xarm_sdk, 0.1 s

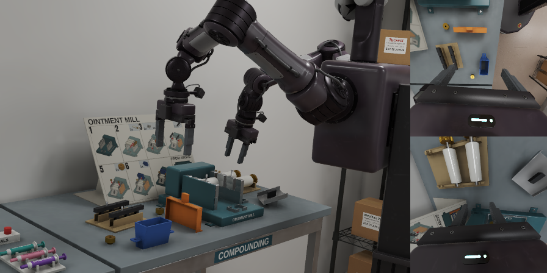R 538 -214 146, 24 -5 -97, -96 15 -25, 50. L 458 271 252, 0 -1 -100, -96 27 0, 110. Base. Camera -427 1528 549, 52 -84 -17, -84 -54 8
right.set_servo_cartesian([537.6, -214.4, 145.7, -165.7, -0.7, -99.4])
right.set_gripper_position(387)
left.set_servo_cartesian([458.3, 271.1, 252.3, -179.9, -0.3, -105.4])
left.set_gripper_position(850)
base.move(0.0, 0.0, 0.0)

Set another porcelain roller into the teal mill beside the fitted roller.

right.set_servo_cartesian([547.0, -267.7, 130.2, -172.5, -0.5, -98.3])
left.set_servo_cartesian([458.3, 270.7, 251.9, -180.0, -0.2, -105.4])
base.move(0.1, 0.0, 0.0)
